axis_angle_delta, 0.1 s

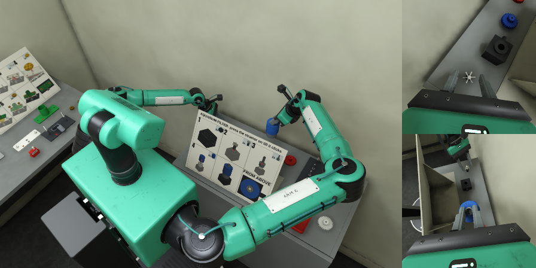R 692 -47 263, -5 54 -84, 100 9 0, 18. L 675 239 44, 28 -46 -84, -85 -53 0, 50. Base. Camera -86 -471 1265, 41 47 -78, 68 -73 -8

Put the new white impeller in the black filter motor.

right position: 0.0 0.0 0.0; gripper: 0.0
left position: 0.0 -0.1 0.0; rotation: 0.37 -0.42 -0.83 0.1; gripper: 1.0
base: 0.0 0.0 0.0
